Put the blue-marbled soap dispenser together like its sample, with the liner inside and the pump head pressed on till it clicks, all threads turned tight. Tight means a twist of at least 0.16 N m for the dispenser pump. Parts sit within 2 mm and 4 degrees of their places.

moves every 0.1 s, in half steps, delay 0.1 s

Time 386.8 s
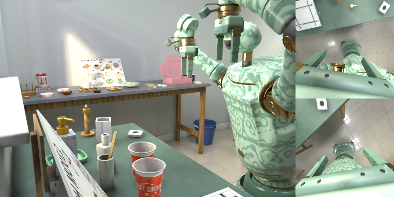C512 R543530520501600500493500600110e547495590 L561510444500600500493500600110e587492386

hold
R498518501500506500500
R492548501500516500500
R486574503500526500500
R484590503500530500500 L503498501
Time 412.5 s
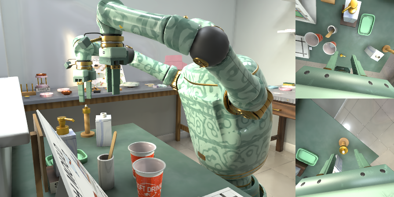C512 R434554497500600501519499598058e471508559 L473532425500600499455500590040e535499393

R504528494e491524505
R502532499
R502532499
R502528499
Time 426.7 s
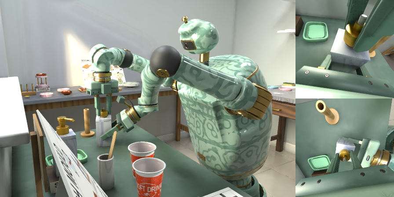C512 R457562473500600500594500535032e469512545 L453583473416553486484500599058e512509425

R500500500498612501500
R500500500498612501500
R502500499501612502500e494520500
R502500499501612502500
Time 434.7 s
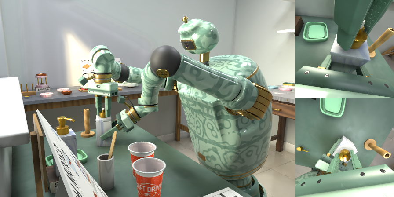C512 R457563473500600500409500542037e465528542 L453583473416553486483500599058e512509426

R503500501502388499500
R501498502502388499500
R500498500502388499500
R500498500500388500500e503486501
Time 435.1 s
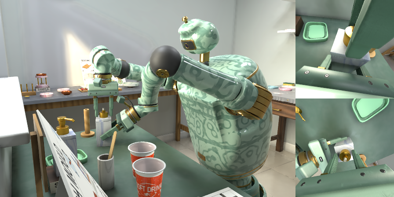C512 R457563473500600500408500461043e466524543 L453583473417553486483500599058e512509426

R500498500500388500500
R501500502502386499500
R502500499502386499500
R502498499502388499500
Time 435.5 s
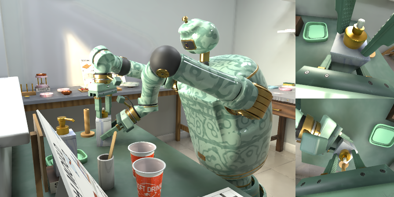C512 R457563473500600500468500405043e467520544 L453583473417553486483500599058e512509426

R500498500501388497500
R501498502499388498500
R501498502500388500500
R500498500500388500500
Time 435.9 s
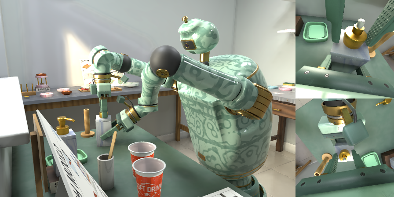C512 R457563473500600500548500412043e468517545 L453583473417553486483500599058e512509426

R502498499502388499500
R502498499502388499500
R502498499500388500500
R500500500499388498500
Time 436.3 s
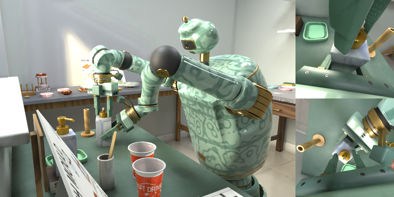C512 R457563473500600500597500477043e469514545 L453583473417553486483500599058e512509426

R501498502502388499500
R501498502502388499500
R502498499500386500500
R500498500500386500500
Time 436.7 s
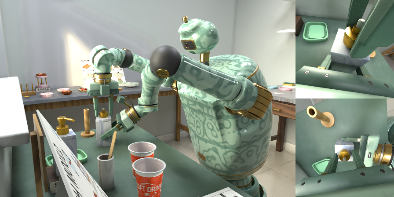C512 R457563473500600500582500557043e470511545 L453583473417553486483500599058e512509426

R501498502502388499500
R500500500502404499484
R500500500500478500500
R502500499500558500500e496512501
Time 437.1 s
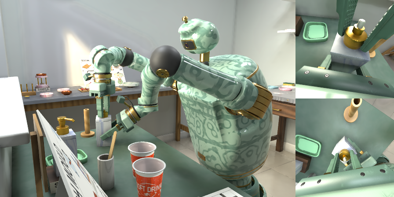C512 R457563473500600500540500592032e470510545 L453583473416553486483500599058e512509426

R502500499498600501500
R502500499498608501493
R502500499498608501504
R502500499498608501500
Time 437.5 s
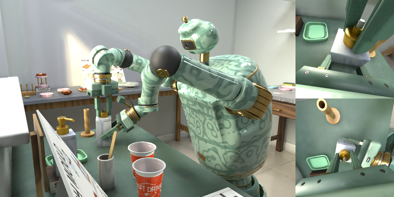C512 R457563473500600500592500539032e469512545 L453583473416553486484500599058e512509426

R502500499498608501500
R502498499500608500500
R502498499500608500500
R502498499499608503500
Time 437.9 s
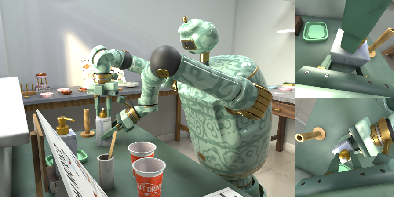C512 R457563473501600500592499462032e468514545 L453583473416553486484500599058e512509425

R502500499499608503500
R502500499500608500500
R502500499500608500500
R502500499501608502500e495518498
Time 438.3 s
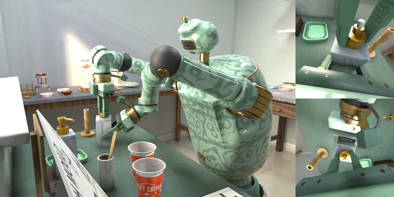C512 R457563473500600500528500404032e468517545 L453583473416553486484500599058e512509425

R502500499501608502500
R502500499498608501500
R502500499498608501500
R502500499498608501500
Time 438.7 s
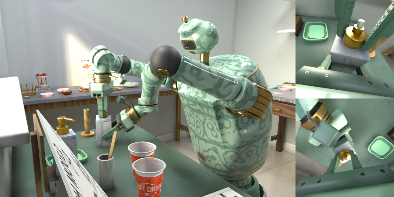C512 R457563473500600500460500408032e467520544 L453583473416553486484500599058e512509425

R502500499500608500500
R502500499500608500500
R503500501498610501500
R503500501498602501500
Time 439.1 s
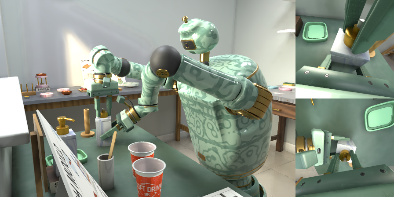C512 R457563473500600500407500464033e466524544 L453583474416553487485500599058e512509426

R501500502500566500500
hold
hold
R503500501500502500500
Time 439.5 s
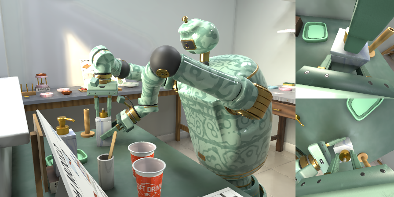C512 R457563473500600500400500492032e466525543 L453583474416553487485500599058e512509425

hold
hold
R503500501500500500516 L500500500500498500526
hold
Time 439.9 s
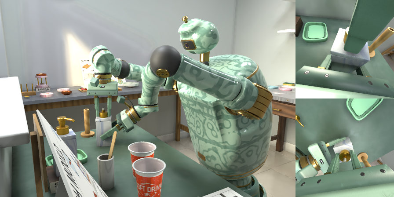C512 R457563473500600500400500492037e466525543 L453583474416553487484500599067e512509426

hold
L502498499
R502492499 L506494500
R502466499 L529480504
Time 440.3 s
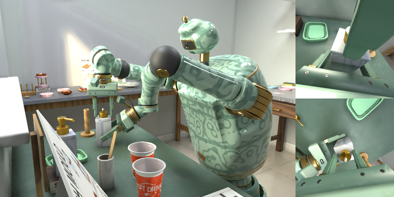C512 R457563473500600500400500492048e466525543 L453583473416553486484500599084e512509426

R504440499 L554464508
R517436488500502500500 L577452509502500493500
R527448474e512476468 L588448503502498487500
R535470462500504500500e511484460 L588450486502498476500
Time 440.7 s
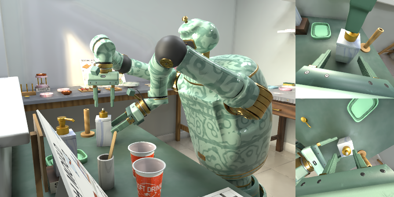C512 R461550469500600500400500493048e468517539 L470573475420558486483500599084e518499425

R538488459e510494462 L587452471505500466500
R545500454500504500500 L588450460506500464500
R550510450 L588452454506500464500
R553520447500504500500 L586454450506500462500
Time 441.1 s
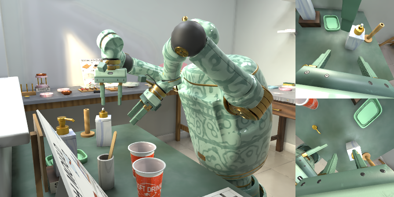C512 R470551461500600500400500496048e471517530 L486564467435575489483500599084e529493408

R555524445498504501489 L585454446506500462500e565500413
R558528441498504501500 L585454446506500462500e565506420
R561534438500504500500 L585454446506500462500e565512426
R565540437500504500500 L584452445506500462500e558524431
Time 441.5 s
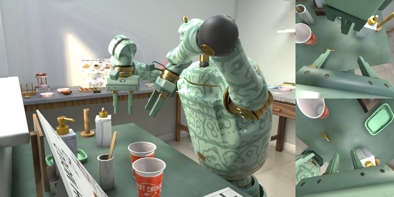C512 R482557448500600500400500499037e474522518 L505554456457590493484500599084e544493390

R565546437498506501500 L584452443506500462500e557526439
R563550437498506501500 L582454445506498462500e553526447
R558554441 L579454448504498464500e548526455
R547556454500502500500 L570458452503500467500e539524465
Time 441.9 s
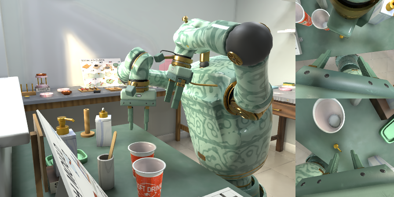C512 R496568435500600500400500503037e481529505 L522544445482598498483499599084e555499378

R534554469500504500500 L560464460503500471500e529522473
R519544483 L547472471503500478500e521516482
R509534490 L535480479503500484500
R505526496 L519488489500500489500
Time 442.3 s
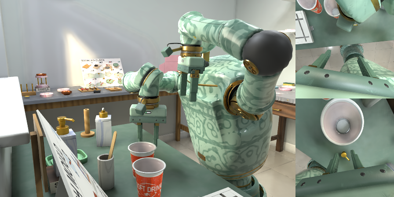C512 R500578430500600501400500505037e484536500 L532538438498600500483499599084e561503374

R503520501
hold
L500500500
R502498499
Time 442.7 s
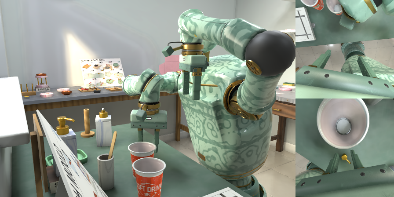C512 R501581430500600500400500505037e484538500 L533538437500600500483500599084e561502374

hold
hold
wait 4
R505504513
R509510524
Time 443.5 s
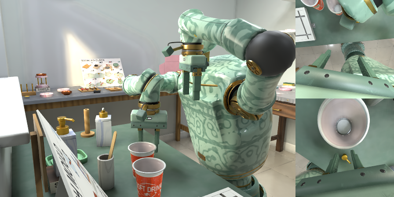C512 R501581430500600500400500505037e483538501 L533538437500600500483500599084e562502374

R510516528
R509522524
R507526521
R507526514
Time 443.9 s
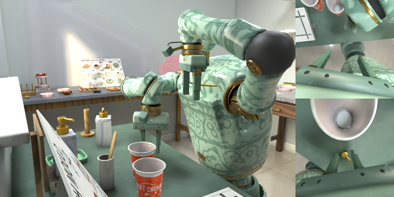C512 R502585436500600500400500505037e480542504 L533538437500600500483500599084e562503374

R505522509
R503520503
R501514502
R501508502
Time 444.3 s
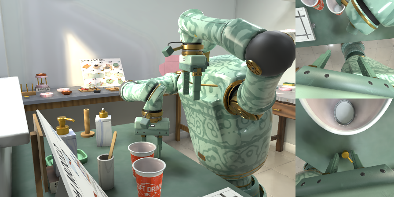C512 R503590437500600500400500505037e479545505 L533538437500600500483500599084e562503374

hold
R500500500
R500500500500500500463
hold
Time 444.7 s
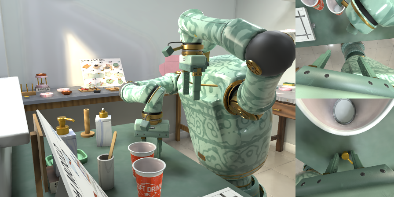C512 R503590437500600500400500505037e479546505 L533538437500600500483500599084e562502374

hold
hold
hold
hold
R501468502
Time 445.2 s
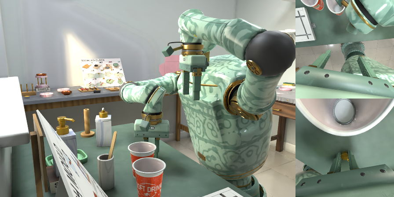C512 R503590437500600500400500505021e479546505 L533538437500600500483500599084e562503374

R497436503500498500500
R482418515500492500500
R464416530500486500500
R449422542500484500500
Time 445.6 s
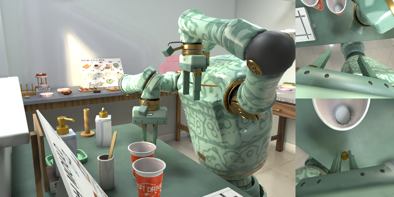C512 R499575440500600500400500499021e477535509 L533538437500600500483500599084e562503374

R445428547500484500500
R440434551502484499500
R438436552502482499500
R434440553500482500500
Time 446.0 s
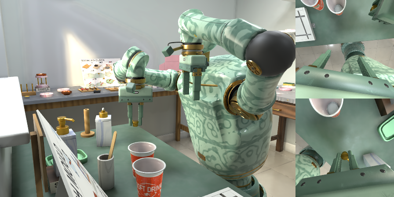C512 R486561451500600500401500486021e472524520 L533538437500600500483500599084e562503374

R432442554500484500500
R433446556503484501500
R433450558503484501500
R431456556500484500500
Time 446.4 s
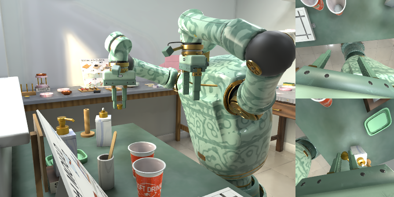C512 R471549462500600500404500474021e471515532 L533538437500600500483500599084e562503374

R433466556500484500500
R443490548501486502500
R458512536501490502500
R477526519500494500500e488522515
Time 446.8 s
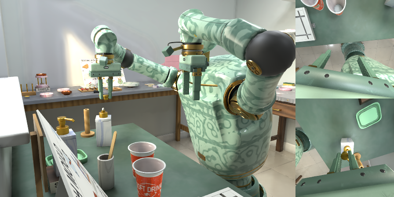C512 R457547472500600499407500464021e470512541 L533538438500600500483500599084e562503374

R494530506e487530507
R503520501e493518505
hold
R502498499
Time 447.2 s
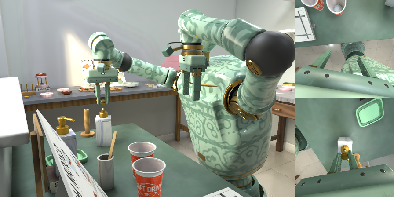C512 R457551473500600499407500463021e468516542 L533538437500600500483500599084e562502374

hold
hold
hold
hold
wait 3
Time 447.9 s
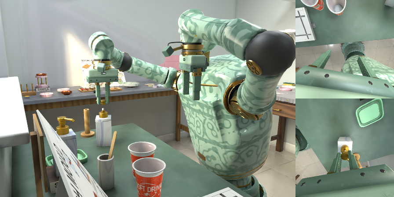C512 R457551472500600499407500463021e468516542 L533538437500600500483500599084e562502374

hold
R501506502500504500500
R499516504500506500500
R499518504
R501514502500502500500
R501512502
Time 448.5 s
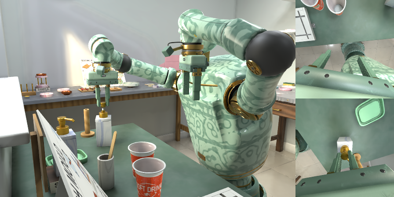C512 R457554473500600499406500466021e467518543 L533538438500600500483500599084e562502374

R501510502
R502506499
R502502499502500499517
hold
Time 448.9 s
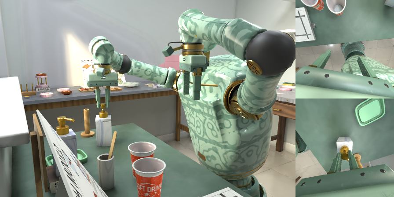C512 R457555473500600500406500466023e467519543 L533538438500600500483500599084e561503374

R503502501500500500500
R501498502
R501496502
R500486500
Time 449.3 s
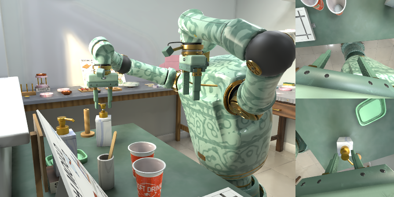C512 R457555473500600500406500466038e467519543 L533538438500600500483500599084e562502374

R500476500
R503472501
R503474501
R500482500
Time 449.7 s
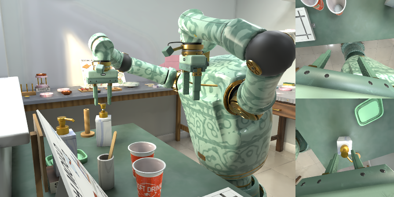C512 R457551473500600500406500466038e468515543 L533538438500600500483500599084e562502374

hold
hold
R503500501500500500462
hold
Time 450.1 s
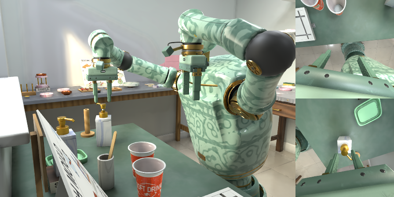C512 R457549473500600500406500466020e469515542 L533538437500600500483500599084e562502374

hold
hold
R500500500
R500506500
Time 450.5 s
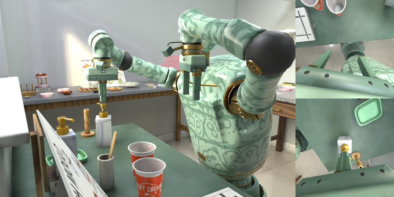C512 R457550473500600500406500466000e469515542 L533538437500600500483500599084e562502374

R500514500
R503516501
R503514501
R503518501
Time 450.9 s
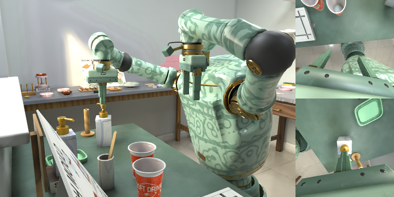C512 R457552473499600499406499466000e468516543 L533537438500600500483500599084e562502374

R501524502
R501528502
R501532502
R500532500
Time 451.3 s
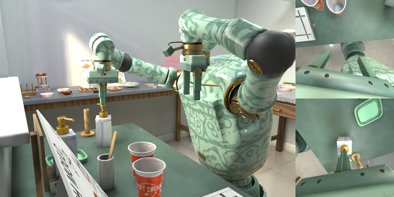C512 R457553473499600499406498466000e468517543 L533538438500600500483500599084e562502374

hold
hold
R503510501
R501492502501500497540
R501466502502500499540
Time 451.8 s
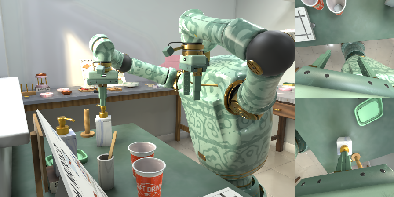C512 R457553473500600500406499466000e468517543 L533538437500600500483500599084e561503374

R503440501500500500540
R504428501500500500529
R500430500
R500440500
